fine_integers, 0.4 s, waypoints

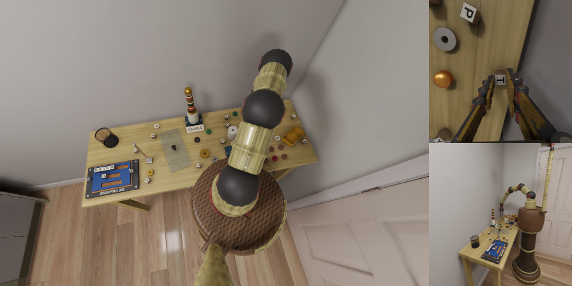R 246 -682 42, -2 -4 -100, 88 -48 0, 21. Camera 13 131 1068, 27 -34 -90, -79 -62 0
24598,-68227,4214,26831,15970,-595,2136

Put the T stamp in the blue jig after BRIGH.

24596,-67993,5822,26823,15965,-586,1355
